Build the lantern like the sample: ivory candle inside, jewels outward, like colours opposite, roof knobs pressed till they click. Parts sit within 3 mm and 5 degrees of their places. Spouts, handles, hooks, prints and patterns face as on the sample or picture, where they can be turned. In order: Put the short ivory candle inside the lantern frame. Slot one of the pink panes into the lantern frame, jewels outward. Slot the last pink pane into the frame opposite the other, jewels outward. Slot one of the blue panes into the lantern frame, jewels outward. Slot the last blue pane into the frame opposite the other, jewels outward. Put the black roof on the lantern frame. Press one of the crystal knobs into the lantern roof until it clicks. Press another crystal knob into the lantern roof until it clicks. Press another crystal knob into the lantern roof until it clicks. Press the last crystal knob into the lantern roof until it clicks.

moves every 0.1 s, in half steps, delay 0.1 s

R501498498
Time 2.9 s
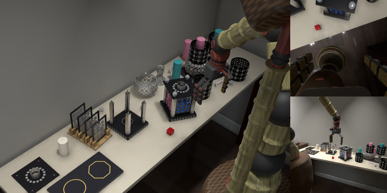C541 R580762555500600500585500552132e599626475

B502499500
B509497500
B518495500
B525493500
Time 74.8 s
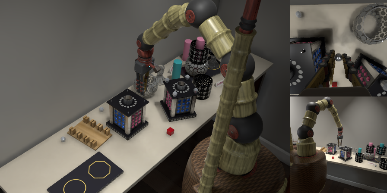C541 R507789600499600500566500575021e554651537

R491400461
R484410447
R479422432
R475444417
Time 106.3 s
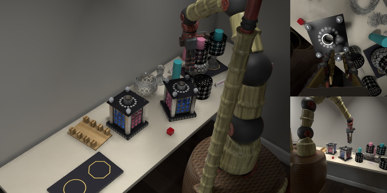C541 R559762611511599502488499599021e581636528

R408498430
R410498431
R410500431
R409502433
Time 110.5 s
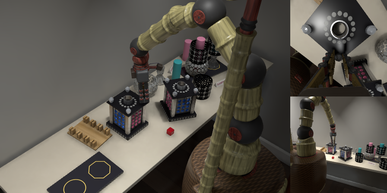C541 R508781572511599501488500599021e556640518

R503494499500500500512
Re492492509
hold
hold
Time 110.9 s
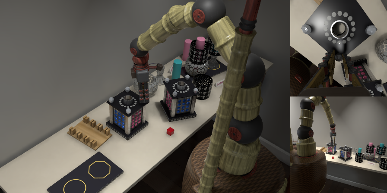C541 R508781572511599501488500599021e556640518

hold
hold
hold
hold
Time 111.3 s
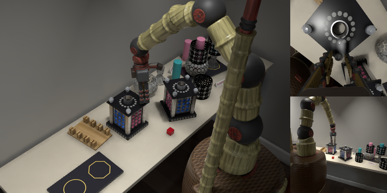C541 R508780572511599501488500599033e556639518

R503490499
R503476499
R503452497
R507426494
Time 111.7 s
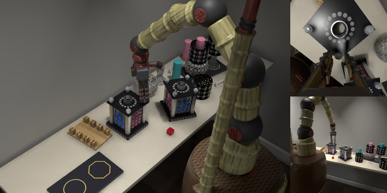C541 R508777572511599501488500599033e557638517

R516410483
R531408468
R547422451500500500540
R560444437500500500540
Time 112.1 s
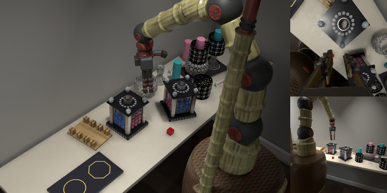C541 R512759567510599502488500599033e566631508

R560468437498500499540
R551482448498500499540
R534492467498500499540
R518496484498500499540
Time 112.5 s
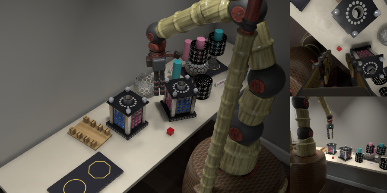C541 R523752555509600502487499599043e579624495

R509498493499500497540
R505498498499500497534
hold
hold
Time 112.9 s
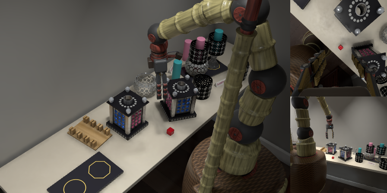C541 R524752554511599501487500599083e580624493

hold
hold
hold
R503498499
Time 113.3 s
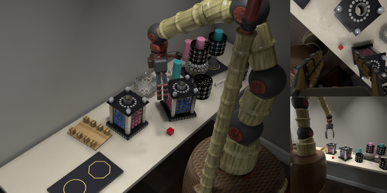C541 R525752554511599501487500599090e580624493

hold
hold
hold
hold
